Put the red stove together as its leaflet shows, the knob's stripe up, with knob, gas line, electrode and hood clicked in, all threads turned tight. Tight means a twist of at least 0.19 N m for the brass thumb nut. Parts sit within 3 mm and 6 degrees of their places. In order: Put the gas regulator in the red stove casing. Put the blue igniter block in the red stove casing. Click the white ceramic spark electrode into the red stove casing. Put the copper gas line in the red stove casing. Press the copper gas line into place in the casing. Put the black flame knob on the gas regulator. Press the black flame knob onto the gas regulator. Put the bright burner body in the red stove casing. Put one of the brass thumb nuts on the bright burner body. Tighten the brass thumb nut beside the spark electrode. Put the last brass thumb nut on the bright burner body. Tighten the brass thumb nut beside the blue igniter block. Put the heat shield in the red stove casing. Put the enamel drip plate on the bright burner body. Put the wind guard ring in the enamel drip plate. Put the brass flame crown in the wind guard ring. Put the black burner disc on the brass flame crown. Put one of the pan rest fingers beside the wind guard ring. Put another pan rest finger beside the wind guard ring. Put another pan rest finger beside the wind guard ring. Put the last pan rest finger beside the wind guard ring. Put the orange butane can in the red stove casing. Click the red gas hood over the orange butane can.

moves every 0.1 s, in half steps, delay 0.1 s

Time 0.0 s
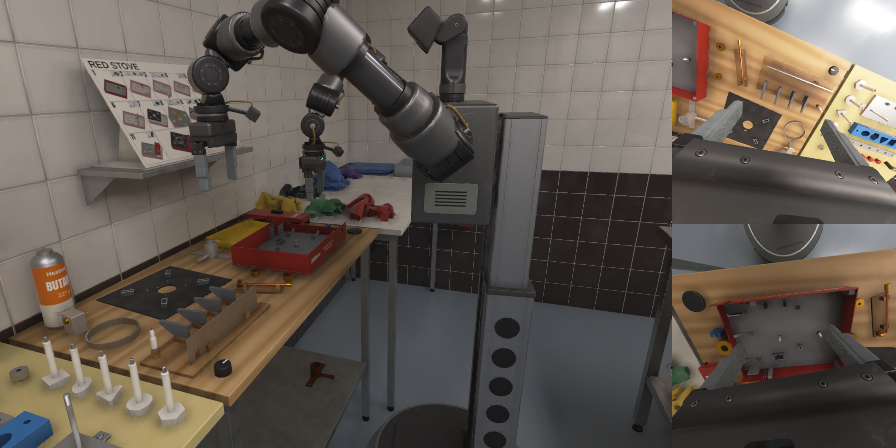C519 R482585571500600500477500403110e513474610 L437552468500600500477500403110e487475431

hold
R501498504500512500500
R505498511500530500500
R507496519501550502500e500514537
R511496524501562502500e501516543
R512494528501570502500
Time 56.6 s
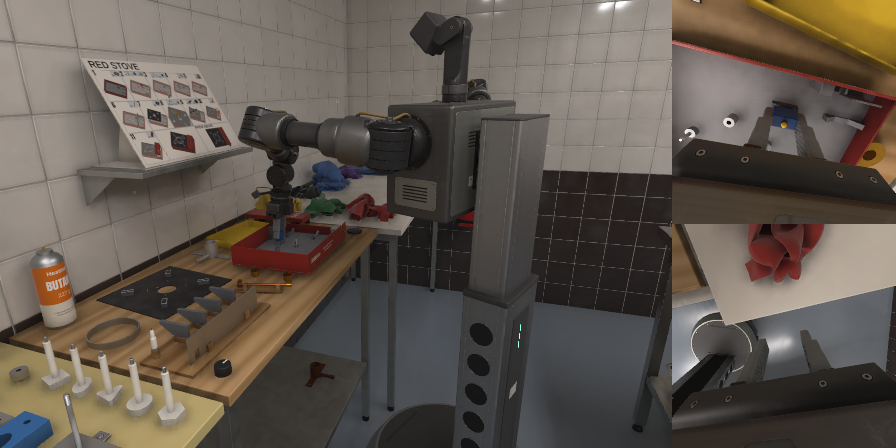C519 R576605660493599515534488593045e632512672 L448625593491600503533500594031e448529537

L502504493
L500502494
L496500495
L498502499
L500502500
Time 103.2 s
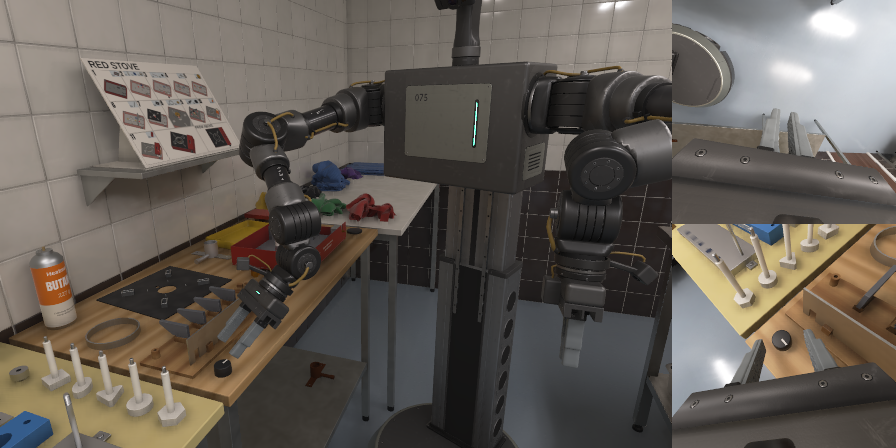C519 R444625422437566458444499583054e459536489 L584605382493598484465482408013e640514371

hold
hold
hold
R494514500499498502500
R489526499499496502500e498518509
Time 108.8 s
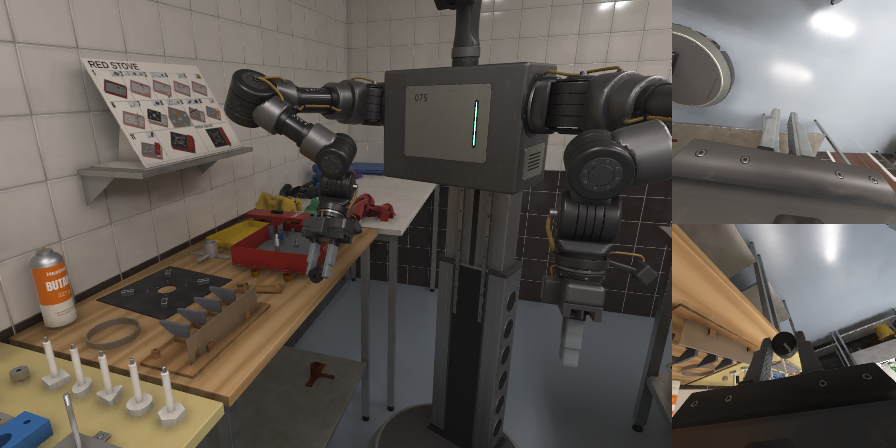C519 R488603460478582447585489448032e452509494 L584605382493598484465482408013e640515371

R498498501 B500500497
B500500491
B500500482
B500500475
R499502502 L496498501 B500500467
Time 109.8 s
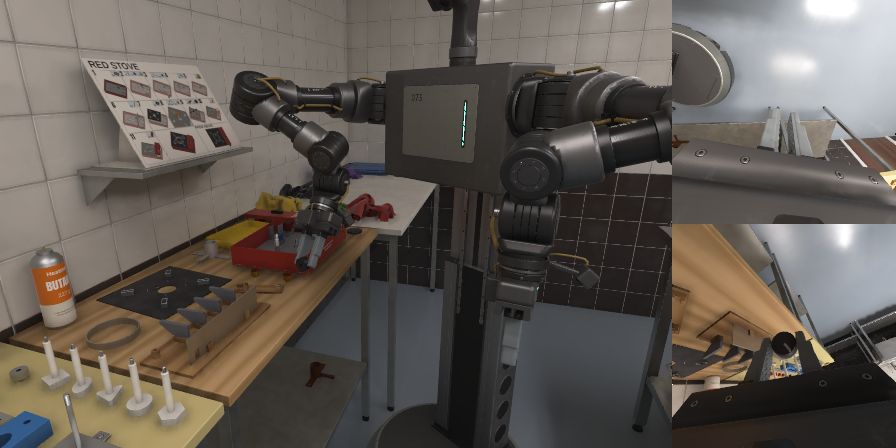C519 R477603480468582452573489432032e449509524 L557605385490598485448482416013e607514363

R499500502 B500500431
L498500501 B500500426
B500500422
R501500502 B500500419
B500500416
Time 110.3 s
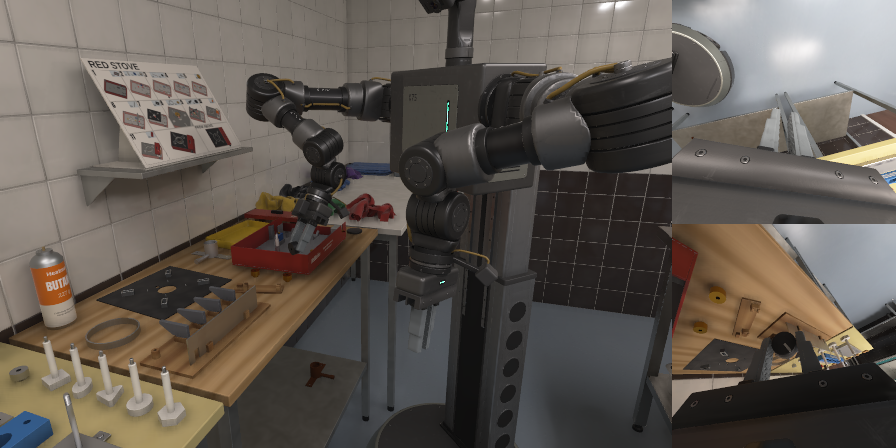C519 R470603509457582462553489416032e454509560 L523605396487598488429483432013e564515363

B500500414
B500500412
L501498502 B500500412
B500500410
B500500410
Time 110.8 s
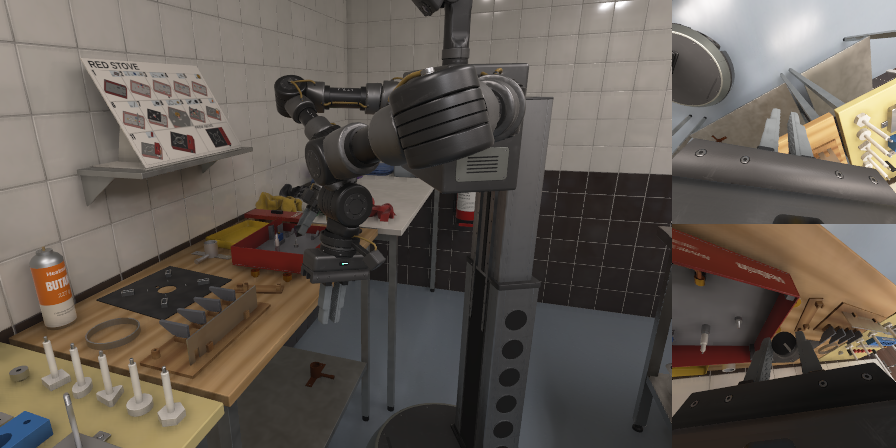C519 R472603545447582477525489404032e472509599 L487605422484598493411483457013e516514377

B500500412
B500500414
B500500416
B500500419
B500500421
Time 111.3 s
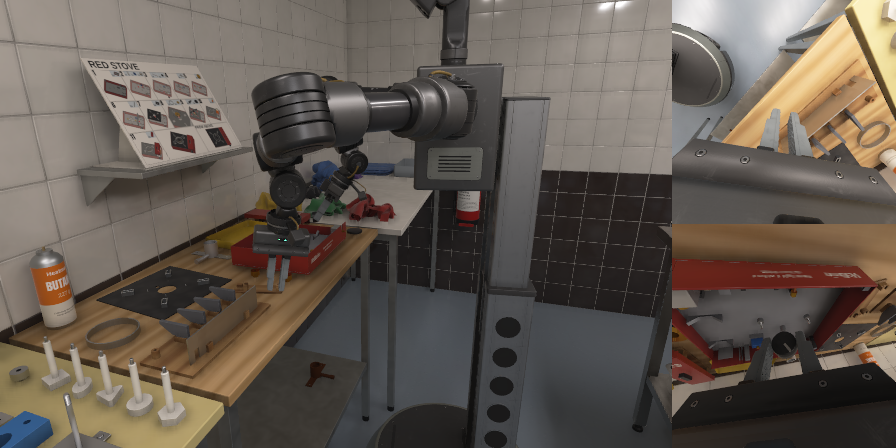C519 R485603578443582494494489401032e501509629 L462605456483598498402483487013e475514405

B500500426
B500500430
B500500435
L501500498 B500500441
B500500447
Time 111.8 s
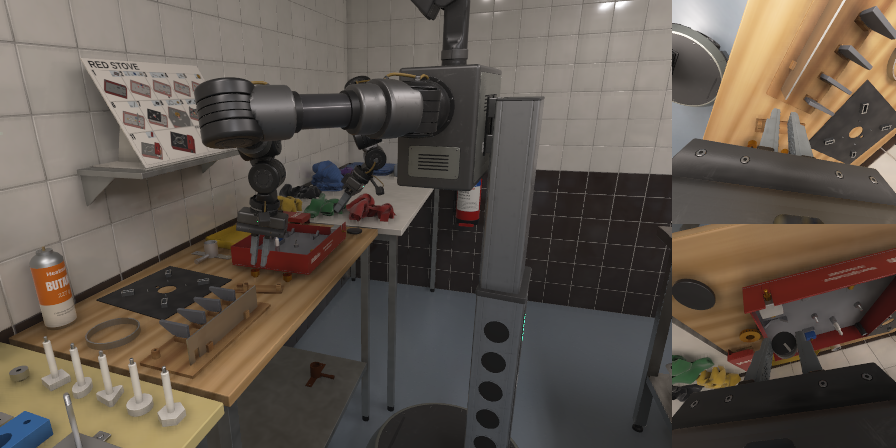C519 R502603602443582509469489405032e530509646 L449605489483598503402483512013e450514435

B500500453
R499500498 B500500459
B500500466
L499500498 B500500475
R499498498 B500500482
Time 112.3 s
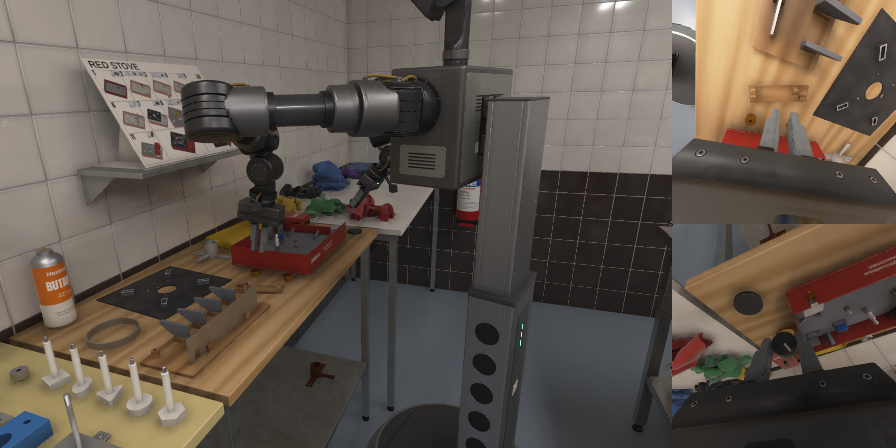C519 R515603613445582517456489411032e547509652 L446605510483598505405482526013e440515454

B500500489
R497498497 L501500496
hold
R500500500
hold
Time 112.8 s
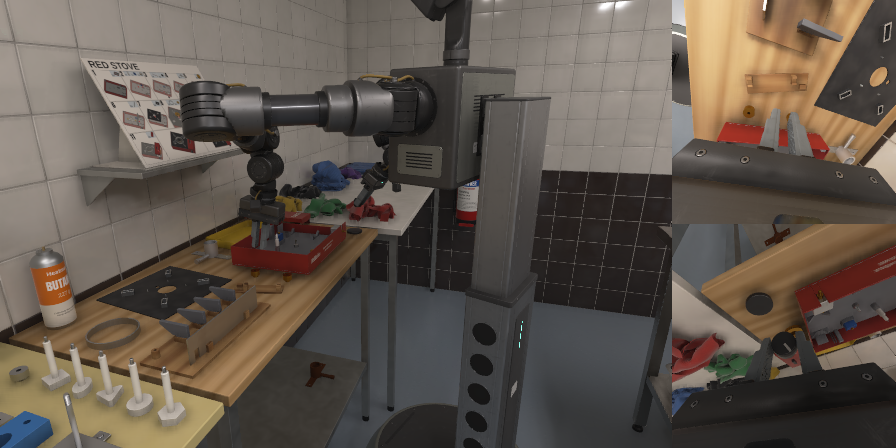C519 R517603615446582519453489412032e549509653 L446605513483598506406482529013e438515456

hold
hold
R499502498489516505500
R498504494475532509500
R498506492464546512500
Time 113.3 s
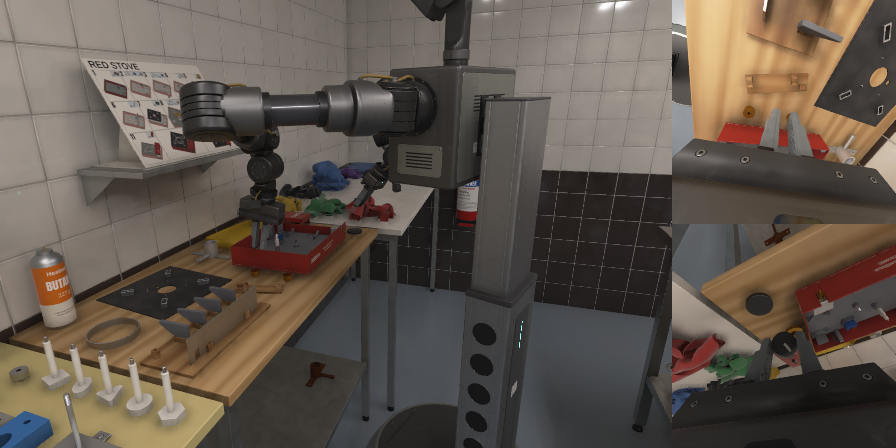C519 R517604614445582519448484416032e549510653 L446605513483598506406482529013e438515456

R500508492461552515500
R500510492457556516500
R501510489453558517500
R499510490452560515500e514518513
R501510487452558515500e513516509
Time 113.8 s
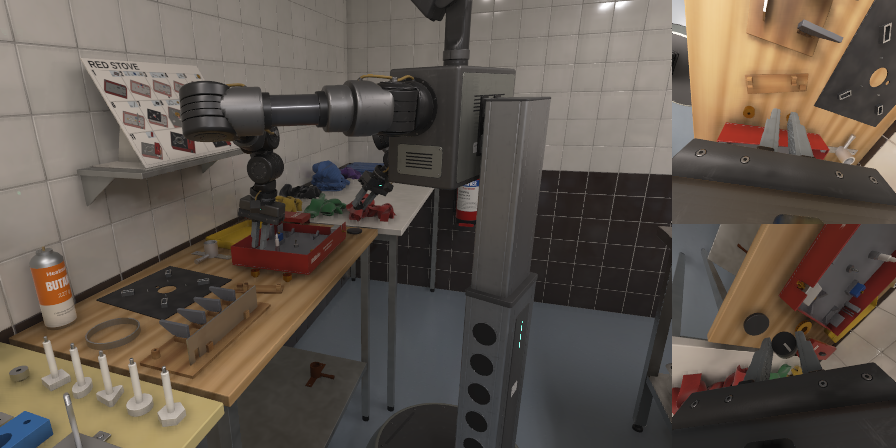C519 R517606612443581515422453459032e553514656 L446605513483598506406482529013e438515456

R501512487452558513500
R501512487452558513500
R499510490450560514500
R499512490450558514500
R499510490451558511500
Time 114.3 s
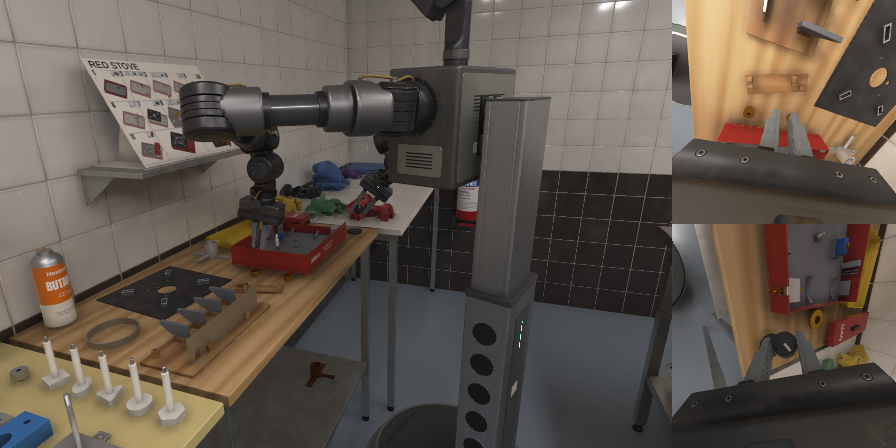C519 R517609609440580511424440523032e558521660 L446605513483598506406482529013e438515456

R501512487449558512500
R500510485449558510500
R501512487449556510500e533530514
R499510488449556510500e530528512
R501512489448558508500e535538513
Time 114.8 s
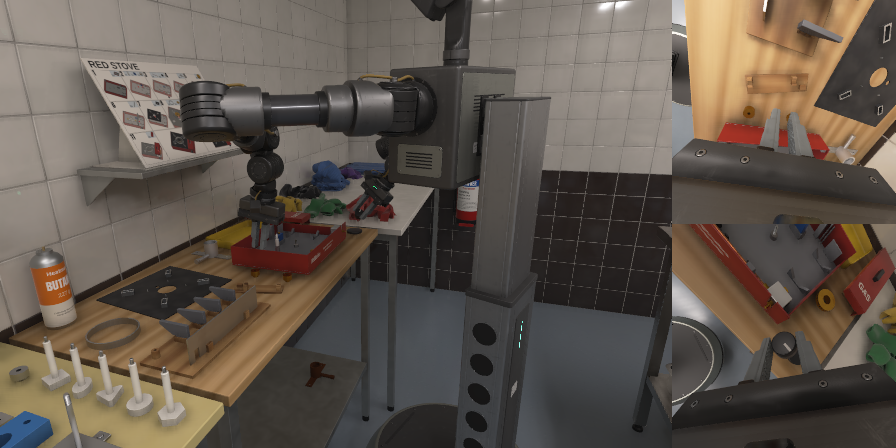C519 R517612607438578507454457578032e564528663 L446605513483598506406482529013e438515456

R501510489448556508500e539540512
R501510487448556508500e538540510
R499510488448556506500e538540510
R497508488448556506500
R499510490447556504500
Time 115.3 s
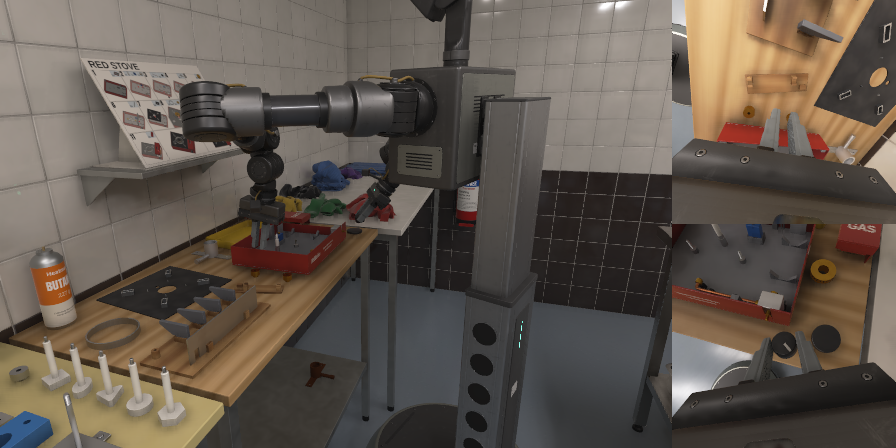C519 R516614604436577504501496600032e573538666 L446605513483598506406482529013e438515456

R499510490447556504500
R499508488447556504500
R499510490447556504500
R499508490447556504500
R499510490447554502500e531532500
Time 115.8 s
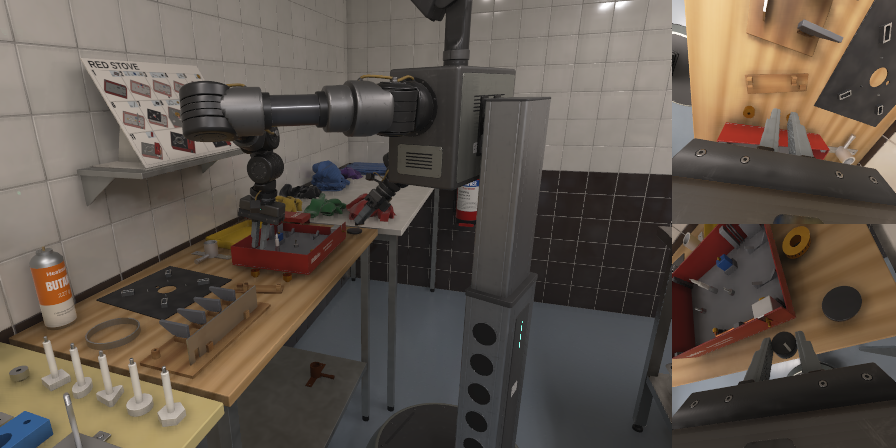C519 R516617601435576500546539580032e581548666 L446605513483598506406482529013e438515456

R499508490447554502500e527528499
R497508490447554502500
R499508490446554500500
R499508490444554501500
R500506492444554501500
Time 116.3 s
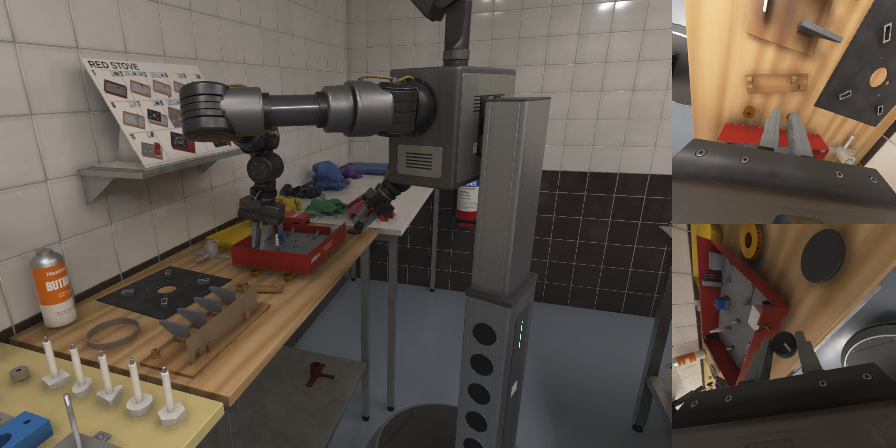C519 R516619599433574497571565526032e588555666 L446605513483598506406482529013e438515456

R498506492446554500500
R498506492446554498500e517520493
R498508492446554498500e517520493
R498506492444554499500
R500506492444552499500
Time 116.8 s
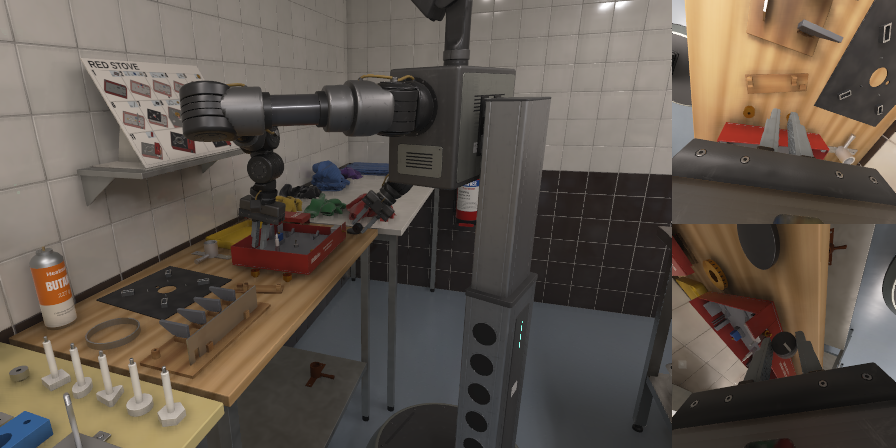C519 R515621597432573494569562462032e593561664 L446605513483598506406482529013e438515456

R500504492443552497500
R498506494443552497500
R496506495443552497500
R498506494443552497500e518520491
R498504494443552495500
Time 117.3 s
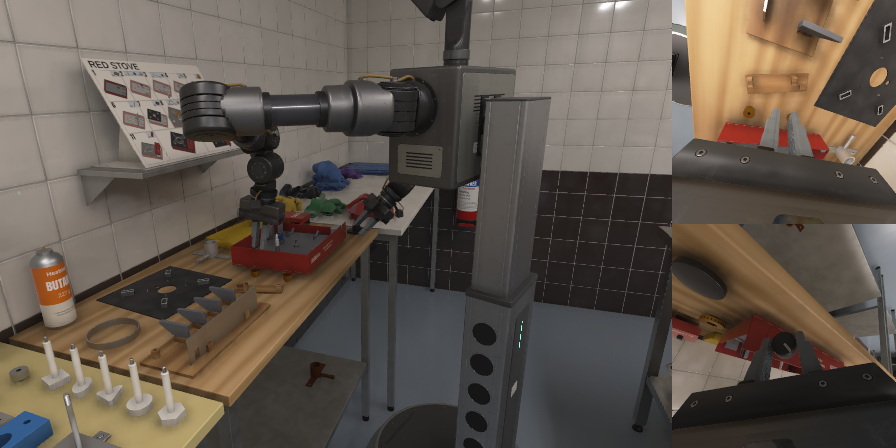C519 R515623595429570490541529413032e599567662 L446605513483598506406482529013e438515456

R498504494443552495500
R496504495443550495500
R496504495445550494500
R497504497447546494500
R497504497451542495500
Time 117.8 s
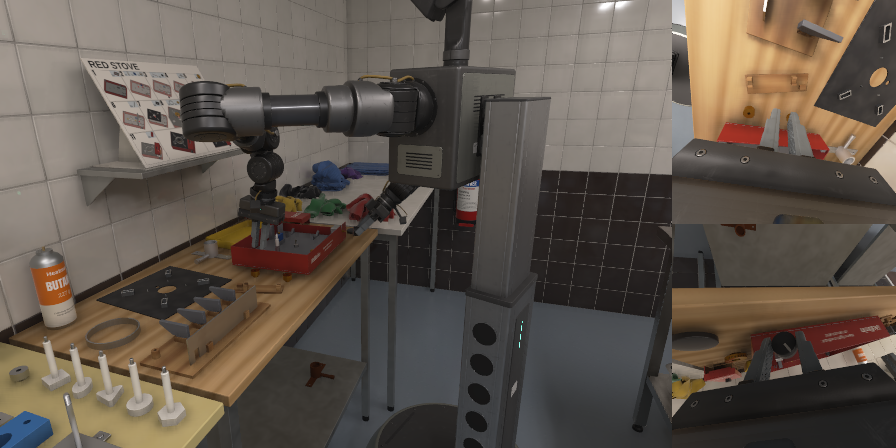C519 R514624594428568488499481402032e602571660 L446605513483598506406482529013e438515456

R495504497455538496500
R494502500462532496500
R486500504472522497500
R481500507483514498500e486494502
R485500506e484492502
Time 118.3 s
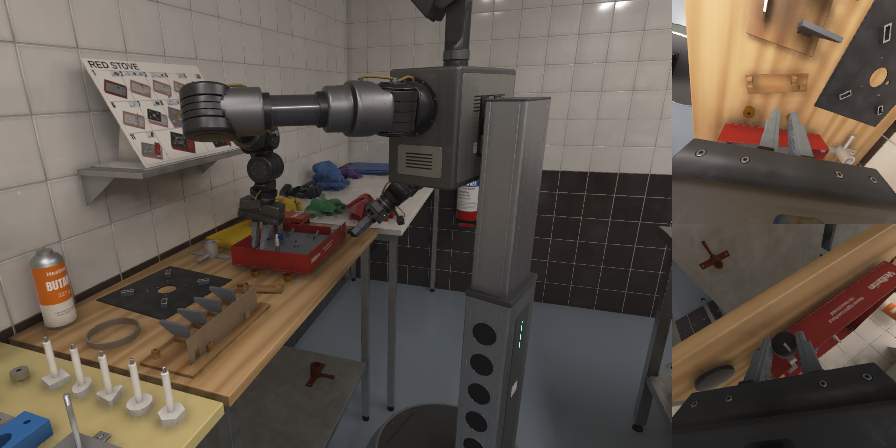C519 R512624594427566485473452417032e603572659 L446605513483598506406482529013e438515456

R492500502498504499500
hold
hold
hold
hold
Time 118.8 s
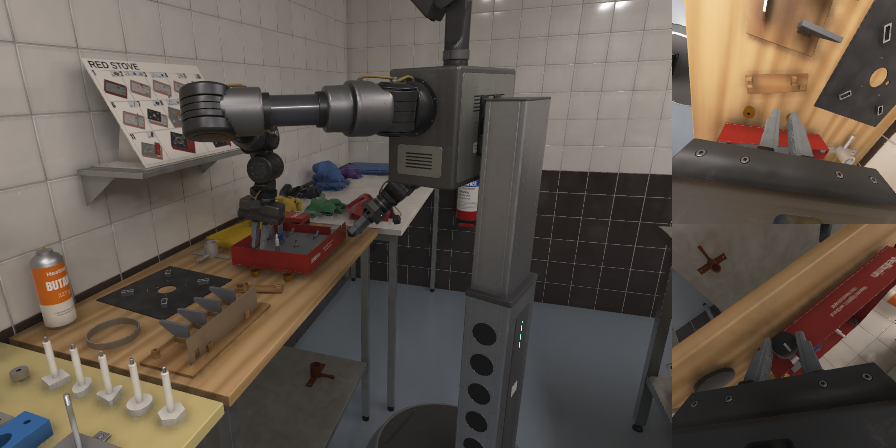C519 R510624595427567486470450419032e602572659 L446605513483598506406482529013e438515456

R497500503
R493500504501500502500
R491500505
R490500503
R488500503
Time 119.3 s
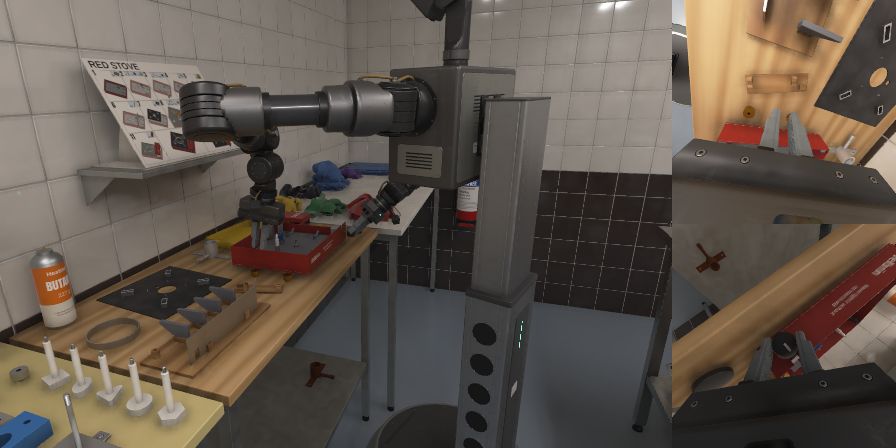C519 R509624595426566486471450418032e601572659 L446605513483598506406482529013e438515456

R488500503
R489500505
R489500505
R489500505
R500500500
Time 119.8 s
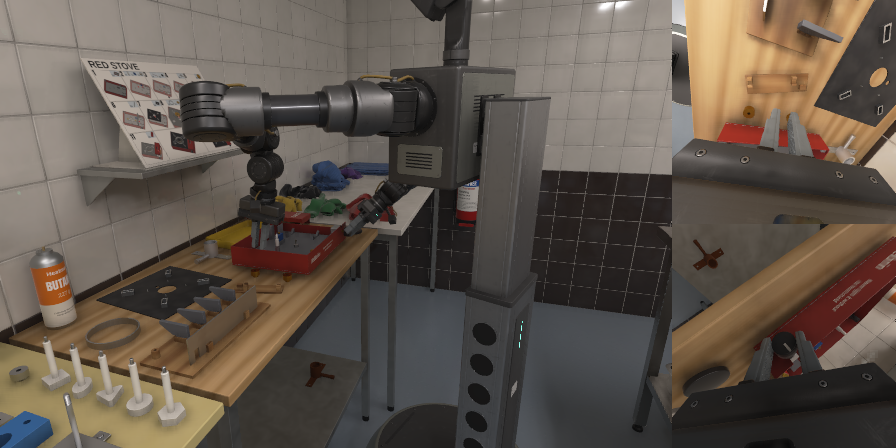C519 R507624596426566486471450418032e599571659 L446605513483598506406482529013e438515456

hold
hold
hold
hold
hold
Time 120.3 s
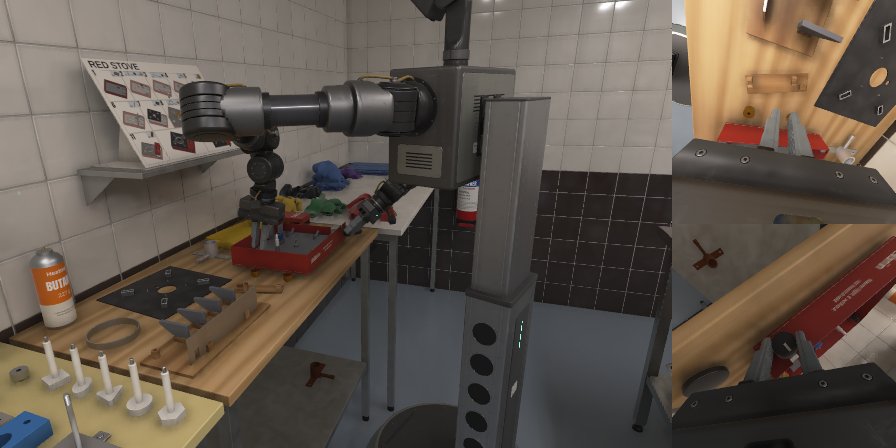C519 R507624596426566486471450418032e599571659 L446605513483598506406482529013e438515456

R501500502
R501498502
hold
R499496502
R499498502
R501500502
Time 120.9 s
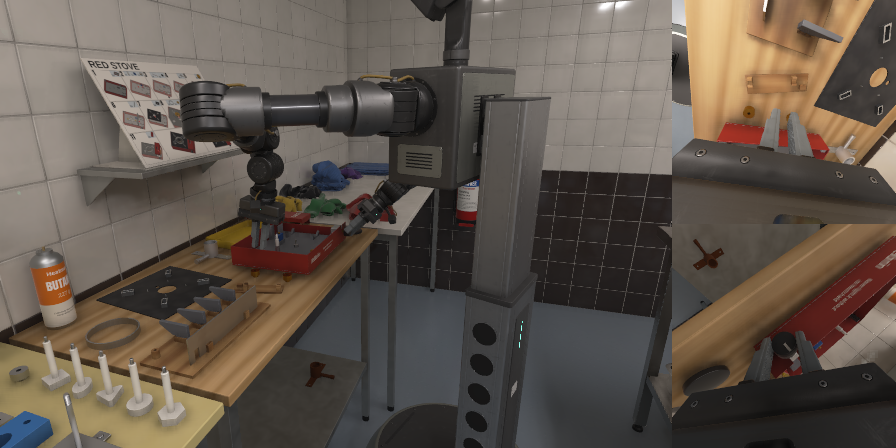C519 R507624596426566486471450418032e599571659 L446605513483598506406482529013e438515456

R500504500
hold
R499502498
R499502498
hold
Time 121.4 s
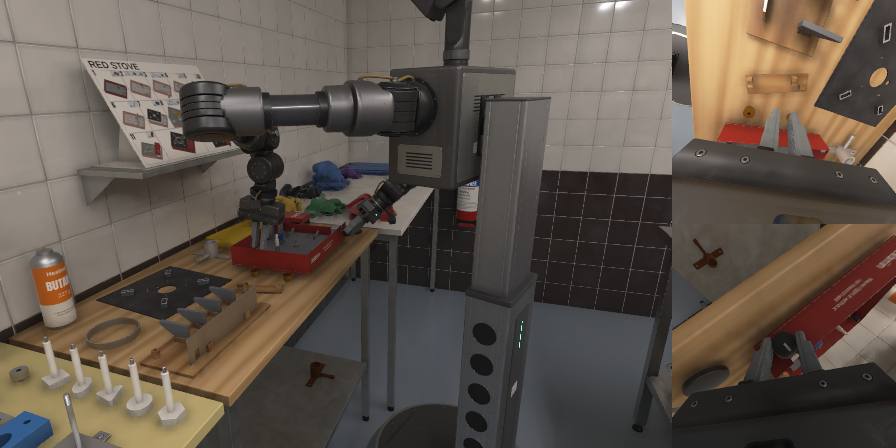C519 R506624596426566486471450418032e600571659 L446605513483598506406482529013e438515456

R499500498
R499498498
R498496501
R499496502
hold
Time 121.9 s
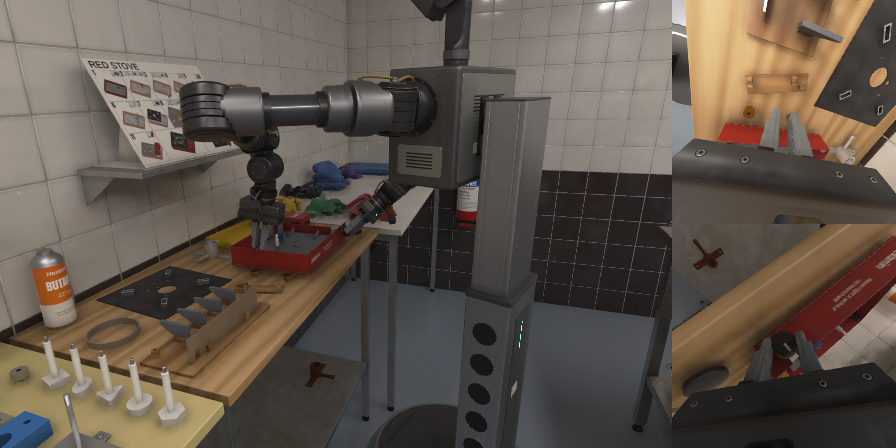C519 R506624596426566486471450418032e599571659 L446605513483598506406482529013e438515456

R501500502
hold
hold
R500502500
hold
hold
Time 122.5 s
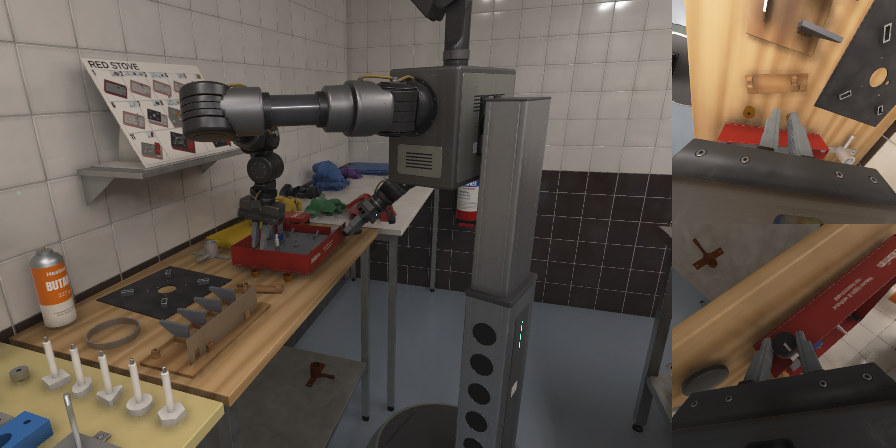C519 R506624597426566486471450418032e599571659 L446605513483598506406482529013e438515456

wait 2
R498500501
R494500502
hold
R494500502
R494500502
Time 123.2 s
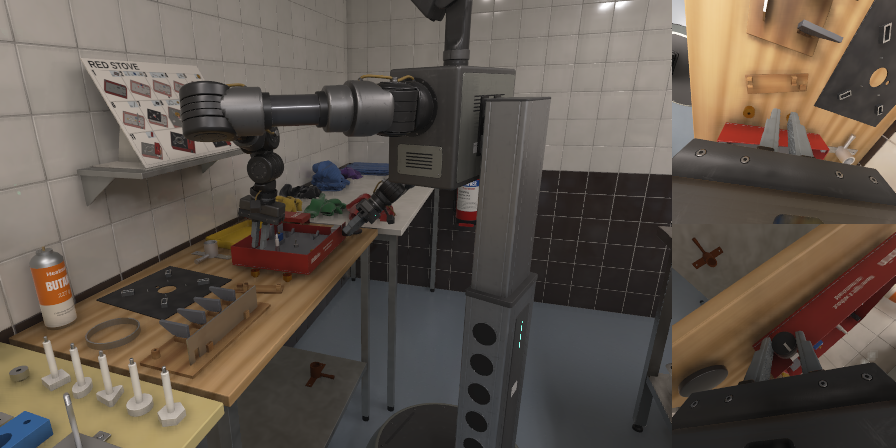C519 R505624597426566486471450418032e599571659 L446605513483598506406482529013e438515456

R494500502
R500500500
hold
hold
hold
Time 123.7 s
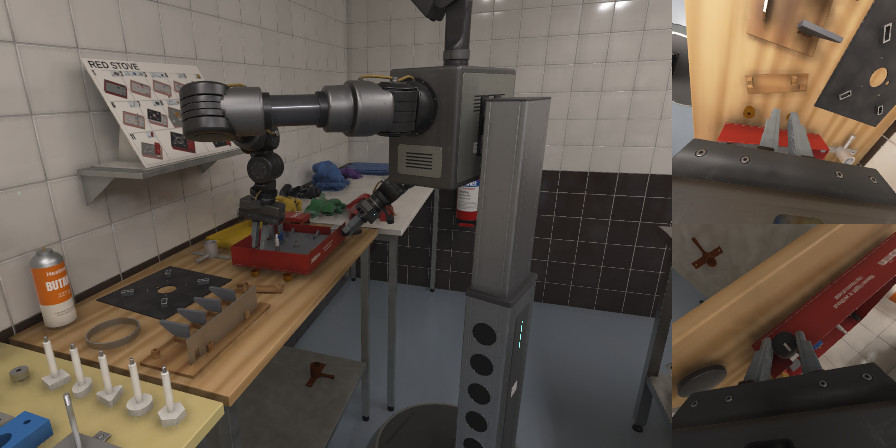C519 R505624597426566486471450418032e598571659 L446605513483598506406482529013e438515456

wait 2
R500500500500500500540
R500500500500500500540
R500500500500500500540
R500500500500500500540
R500500500500500500529
hold
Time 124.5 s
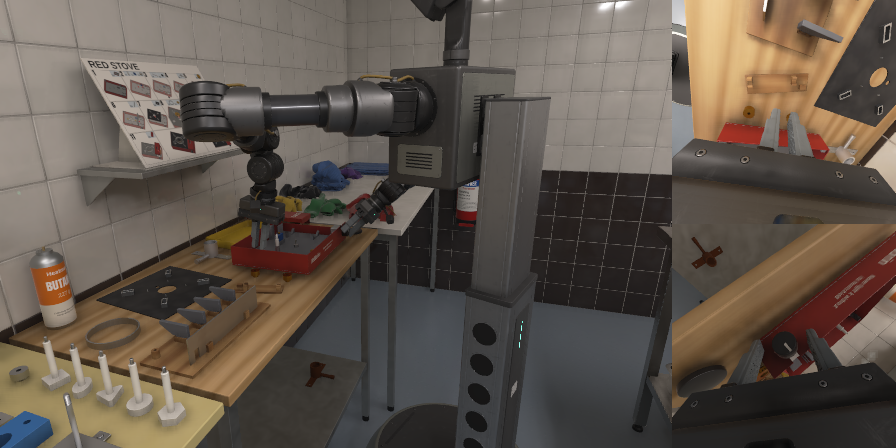C519 R505624597426566486471450418075e598571659 L446605513483598506406482529013e438515456

R502498499
R508480508
R515458519500498500500
R520444530506488498500
R520446534512474497500
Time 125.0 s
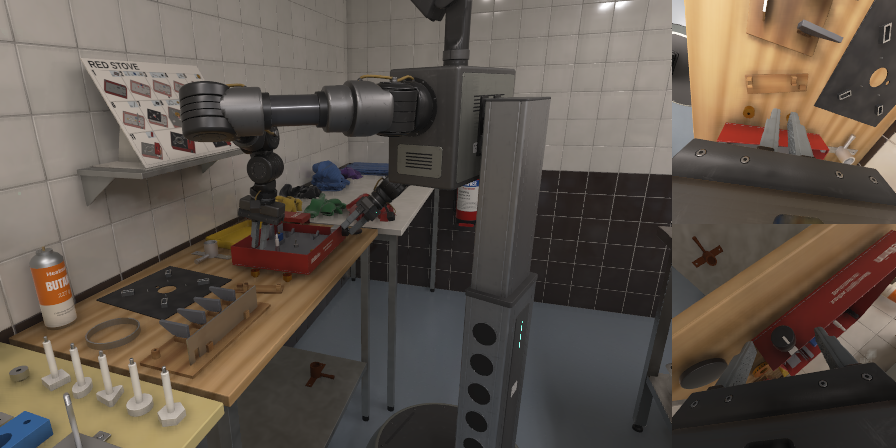C519 R507619599426566486472450418082e600565663 L446605513483598506406482529013e438515456

R513458532519460495500
R504476524523448494500
R496488518526442497500e473432524
R494492516525438500500
R493494512524438504500
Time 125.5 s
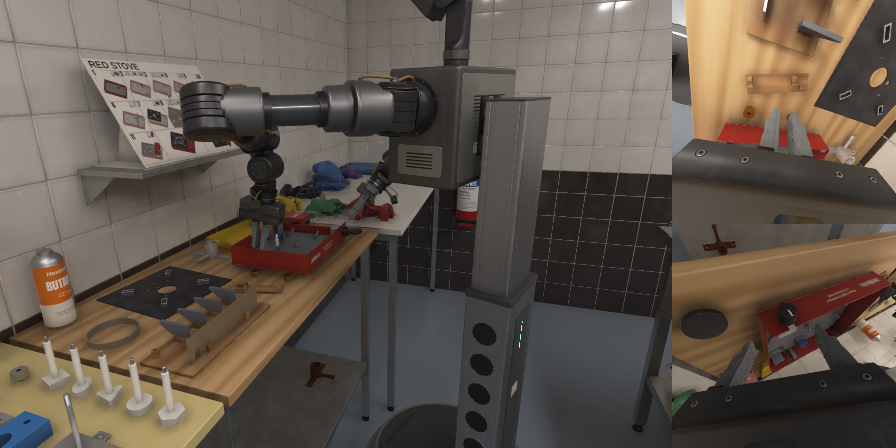C519 R509612605436572471505467406082e596548671 L446605513483598506406482529013e438515456

R492496510524438506500
R491498506523438508500
R489500507520438511500
R489502505516438512500
R491504505511440511500e462472498
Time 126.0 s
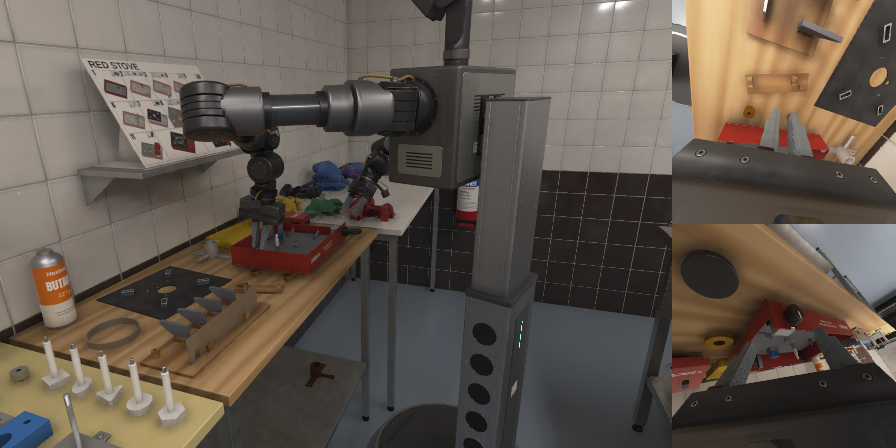C519 R507611608451575455555486418082e590541671 L446605513483598506406482529013e438515456

R490504503508442512500e455476494
R490506503505444511500
R492508500501450510500
R494508500499458511500
R495512495498468509500
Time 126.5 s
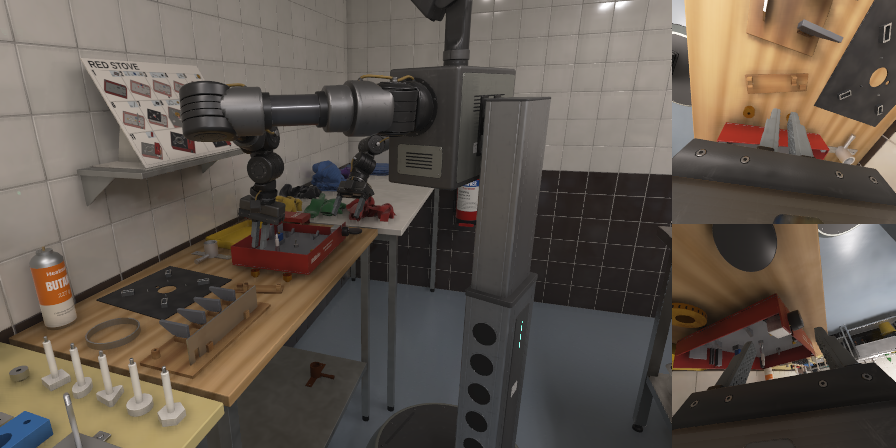C519 R504613608469573439588497452082e580537669 L446605513483598506406482529013e438515456

R493516489498474507500
hold
R496506495500494500500
hold
R500500500500500500500
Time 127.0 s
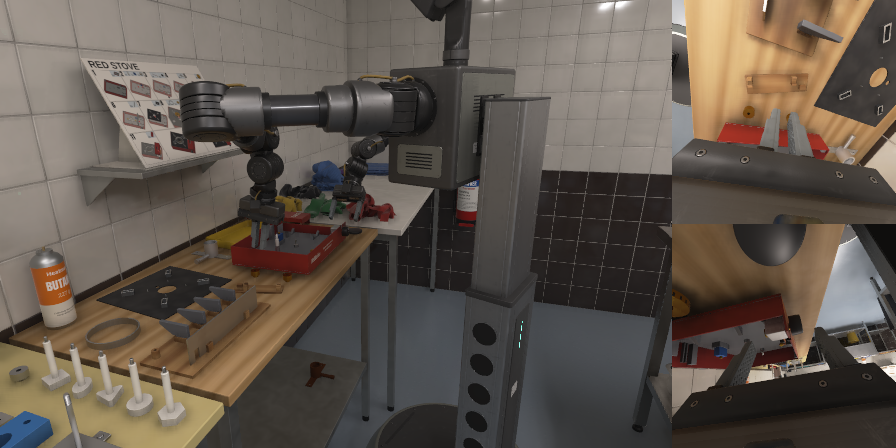C519 R503615606476571434594500466082e575537667 L446605513483598506406482529013e438515456

R502500501
R501504496
R494516485
R489526476
R488530472
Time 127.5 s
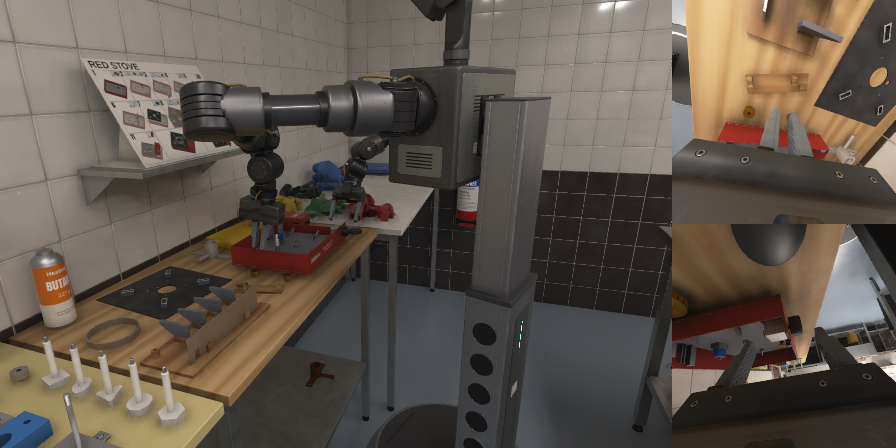C519 R502617605476571434594500466082e574540666 L446605513483598506406482529013e438515456

R491528473499502502500
R492522479
R496516486
R498506492
hold
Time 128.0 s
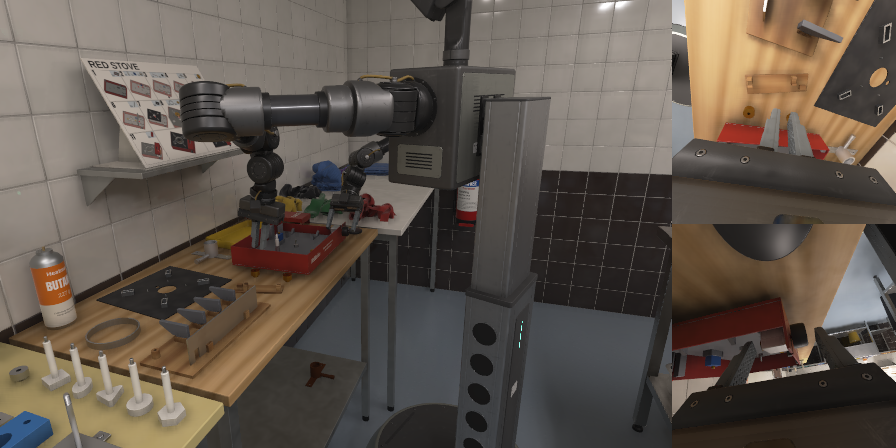C519 R500622600475570433594500465082e572544663 L446605513483598506406482529013e438515456

hold
hold
R501500502500500500460
R501500502500500500460
R500500500500500500460
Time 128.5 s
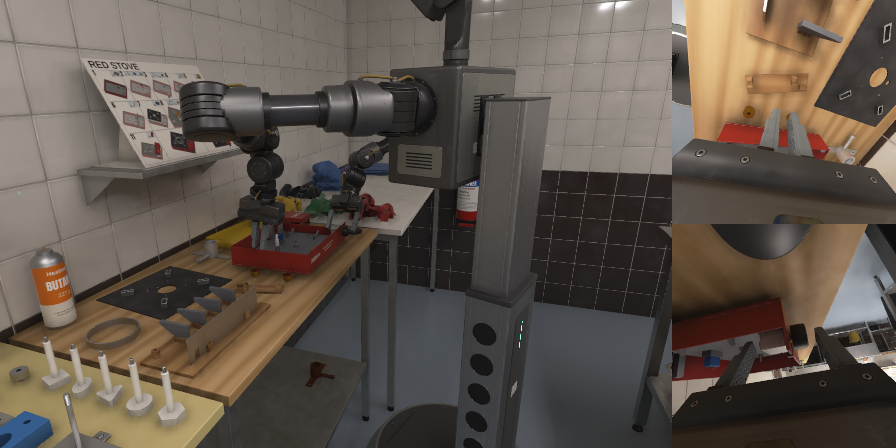C519 R500623600475570433594501465077e572544663 L446605513483598506406482529013e438515456

R500500500500500500460
R502500499500500500460
R502500499500500500460
R502500499500500500460
R500500500500500500460
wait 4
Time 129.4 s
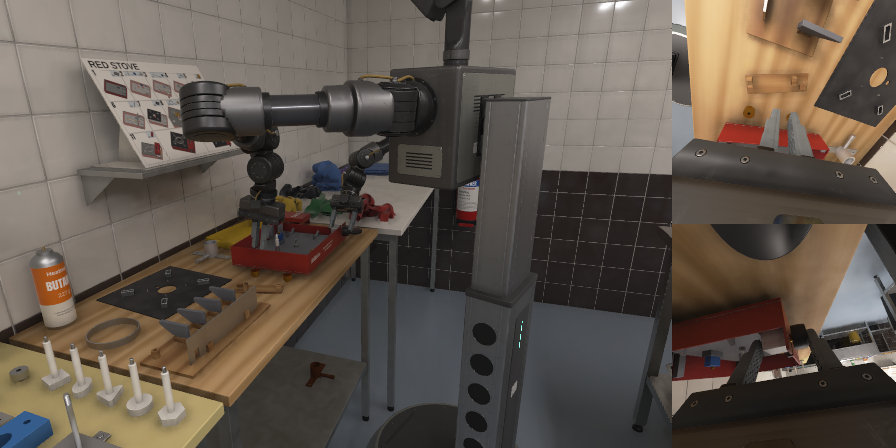C519 R500622600475570433594500465061e572544663 L446605513483598506406482529013e438515456

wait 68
R500500500500500500515 L500500500500500500540
L500500500500500500540
L500500500500500500540
L500500500500500500540
hold
hold
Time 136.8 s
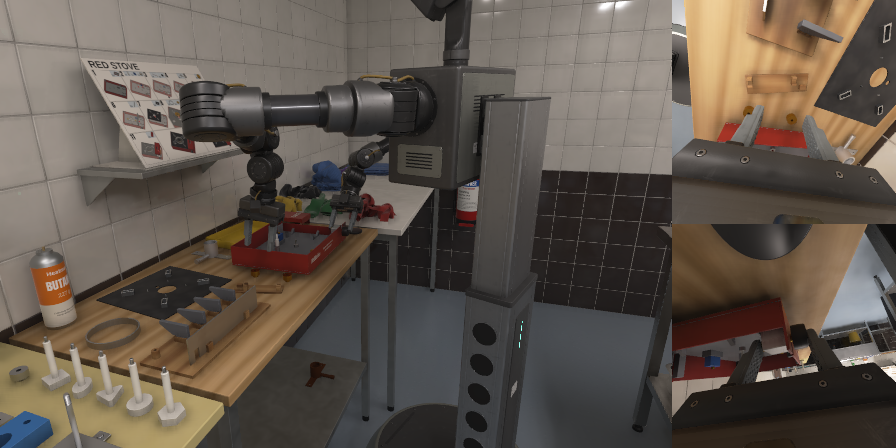C519 R500622600475570433594500465073e572544663 L446605513483598506406482529067e438515456

hold
hold
R503496503 L497500503500504500500
R509480518 L488502516501516502500
R518466537504500499500 L473504530499532502500
R536460555512500497500 L455510549497544503500
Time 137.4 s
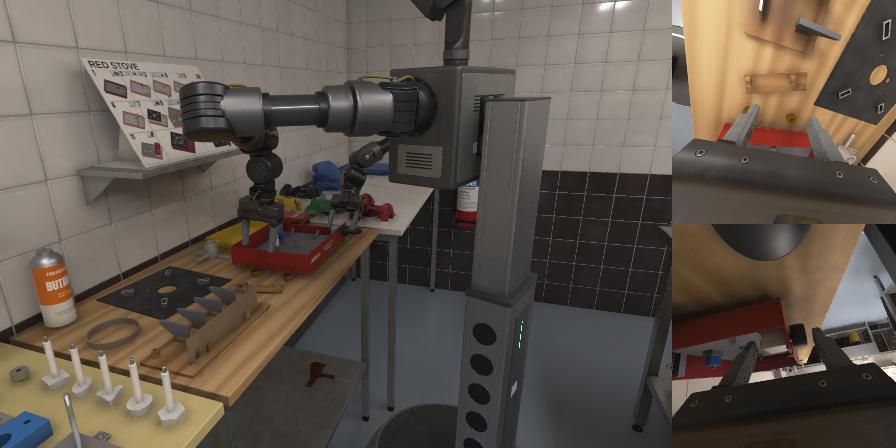C519 R501620602475570434594501465076e574542665 L444605515483598507408482535066e438515457

R557464565519500495500e547440535 L440514562492552502500
R579470576529500492500e556428537 L430518571491558505500
R595476582537500490500 L427518574491560506500
R604478586541500491500 L429520573496560509500
R606478585543500490500 L437520567501560512500e494510539
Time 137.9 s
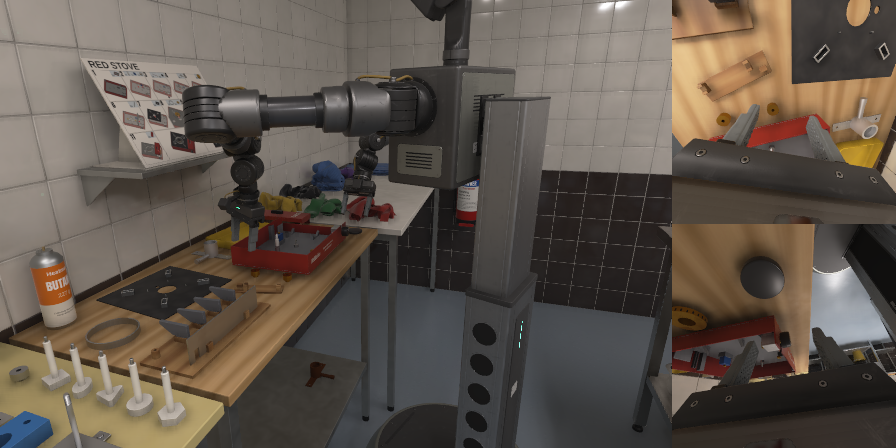C519 R518612619479585451594503465076e588526674 L428609531484598508434483573066e435517471

R606478585542500488500 L448516560511560516500e499510511
R606478585541502489500 L458512553520562520500e504512484
R606482585541502489500 L468510544525560524500
R604484584539502491500 L478508535528558528500
R598486579537502492500e561468502 L484502531529554530500
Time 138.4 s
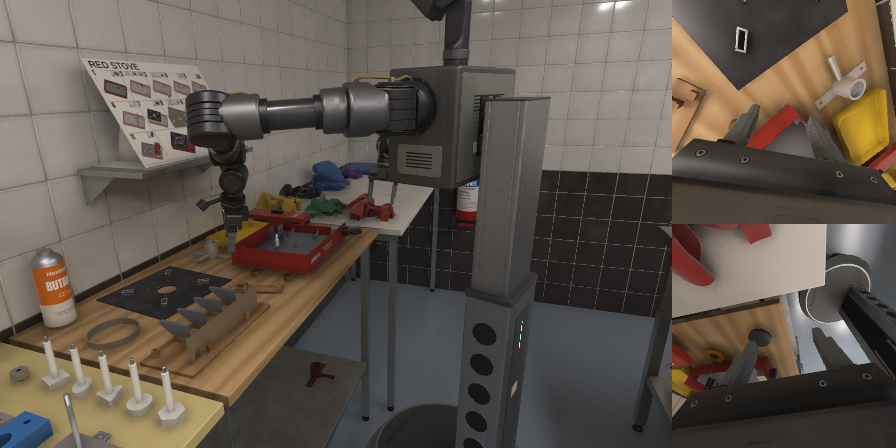C519 R544608640485597483594508466076e606515677 L417613544478593529482467593066e436521467

R591490575535504493500 L486502531529554531500
R578492566531504492500 L486500533525554532500
R567494556527502493500 L484502531522554535500
R554494546523502494500 L480500532519552538500
R543496536517502495500 L476504535515554541500
